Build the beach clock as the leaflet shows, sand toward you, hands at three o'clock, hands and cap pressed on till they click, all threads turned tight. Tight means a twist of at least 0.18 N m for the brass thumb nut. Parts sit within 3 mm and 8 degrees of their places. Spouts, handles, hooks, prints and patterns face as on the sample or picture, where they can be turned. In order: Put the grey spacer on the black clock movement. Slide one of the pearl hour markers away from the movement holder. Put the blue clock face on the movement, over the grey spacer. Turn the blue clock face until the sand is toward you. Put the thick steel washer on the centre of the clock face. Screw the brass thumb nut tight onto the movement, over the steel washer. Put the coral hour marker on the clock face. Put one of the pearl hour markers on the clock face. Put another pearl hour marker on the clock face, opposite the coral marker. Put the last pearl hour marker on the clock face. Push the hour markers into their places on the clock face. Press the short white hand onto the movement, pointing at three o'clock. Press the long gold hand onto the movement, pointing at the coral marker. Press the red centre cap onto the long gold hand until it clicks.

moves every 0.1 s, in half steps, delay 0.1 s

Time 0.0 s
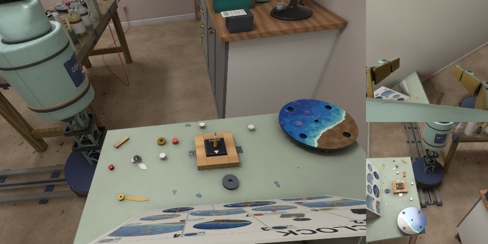C546 R361525288504581442425541552176e348369416

hold
R507504503501498502500
R516510507502498503460
R531522514506494506460
R548534523508490509460
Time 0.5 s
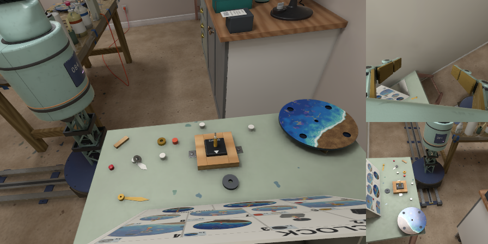C546 R363526289503582443424539552160e348369416

R567548530508486514467
R580558536509484515500
R586564540508480518500
R587566541508478518500
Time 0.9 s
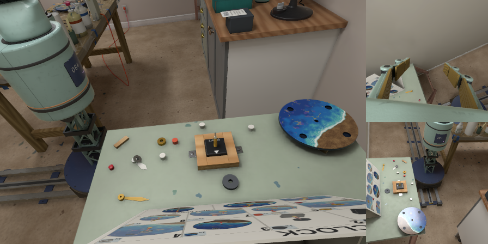C546 R377536295500585448415528546120e355371411

R588566543507478519500
R587566541504478519500
R587564541503476517500
R586562540500476516500
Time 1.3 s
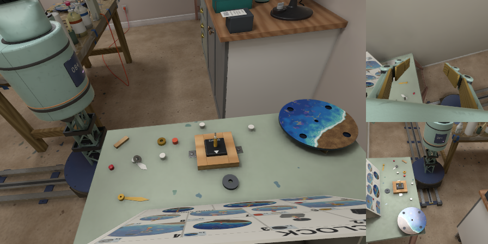C546 R393547303495587450407514534120e369375403

R586562540499476514500
R587562541498474513500
R586562540497474511500
R586560540494474510500
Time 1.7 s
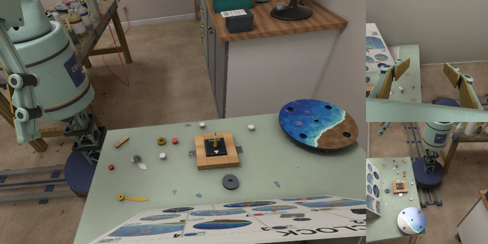C546 R414562312492585447401501516120e387382396

R588558538492474507500
R588560538493472504500
R586560540494472501500
R586560540495474499500
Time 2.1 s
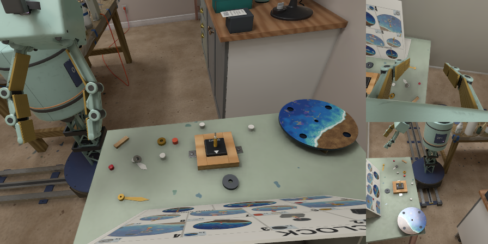C546 R432575320497581442400494497120e407392393

R588560538495476496500
R588560538497476495500
R581556535498476492500
R572550532498478489500
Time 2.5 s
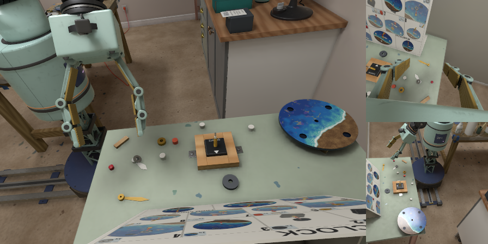C546 R450587328507579439402495481120e426403392

R554538524499484491500
R535526516500490493500
R518512508501494495500
hold
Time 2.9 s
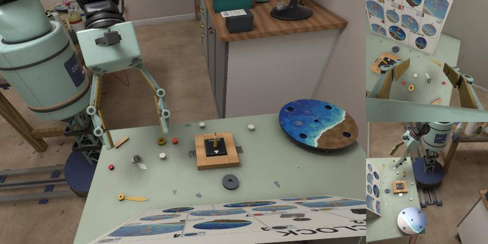C546 R460595333516577439404499472120e437411391

hold
hold
R500500500
hold
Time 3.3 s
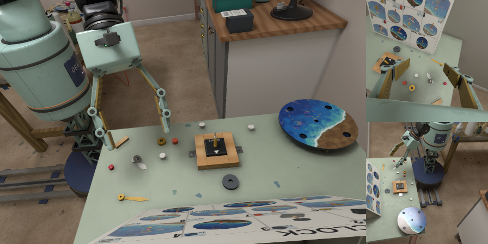C546 R461595333518578440404500471120e437412390

R502500499
R512502497
R526506496497498499460
R547510493496498500460
R568514490495498499460
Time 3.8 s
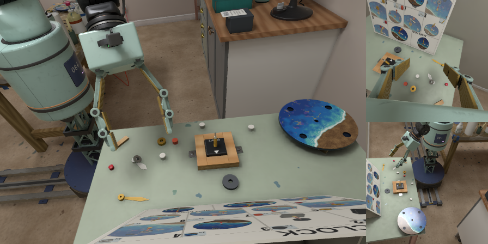C546 R463595333518577439404500471120e438413391

R590518486492500498460
R602518488491500496460
R608518487491500496470
R606518486491500496500
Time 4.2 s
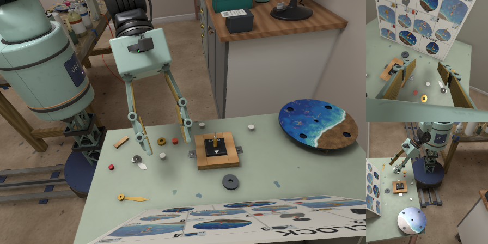C546 R480599330519574436404499471073e448420394

R605524484491502496500
R600528480490502494500
R584532480492502495500
R566532482494502494500
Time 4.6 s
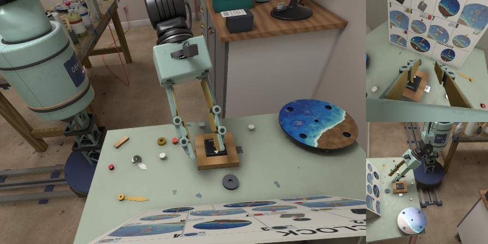C546 R502604327518570431404499473057e460430398

R543524486
R523518488498500497500
R509508492
hold
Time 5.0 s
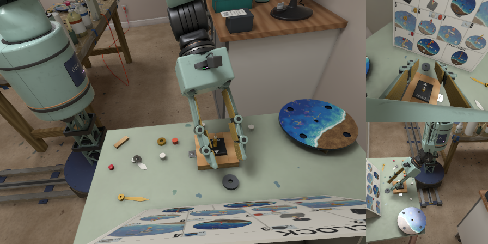C546 R512609324518568429403499475057e466438398

hold
hold
hold
R501504497
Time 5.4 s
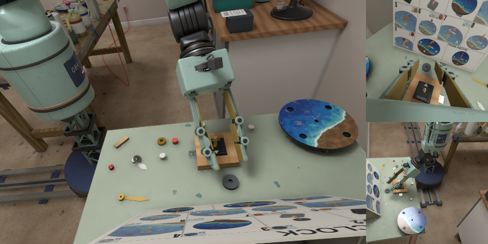C546 R512610323519568429403500475057e466439398

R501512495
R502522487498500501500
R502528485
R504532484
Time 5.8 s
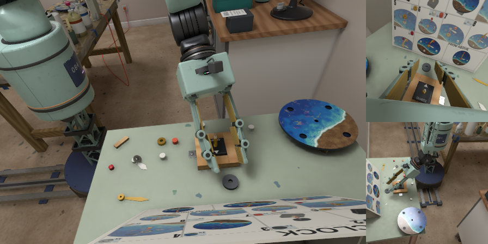C546 R512612322518568429403500475057e467441397

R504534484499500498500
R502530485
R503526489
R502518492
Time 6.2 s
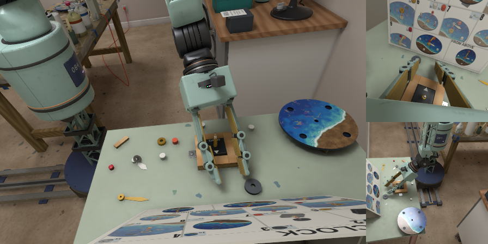C546 R513619319518567428403500475057e470448393

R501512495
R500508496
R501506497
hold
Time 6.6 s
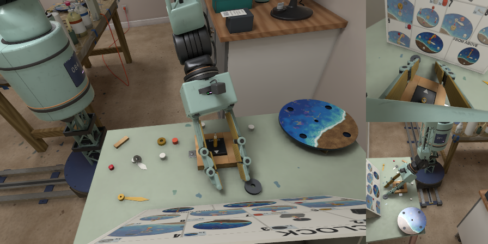C546 R513621317519567428403500475057e471451392

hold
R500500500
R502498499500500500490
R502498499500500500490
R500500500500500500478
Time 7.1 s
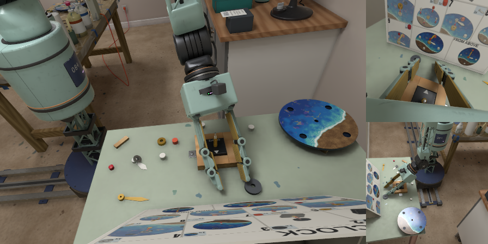C546 R514621317519567428403500475050e471451392

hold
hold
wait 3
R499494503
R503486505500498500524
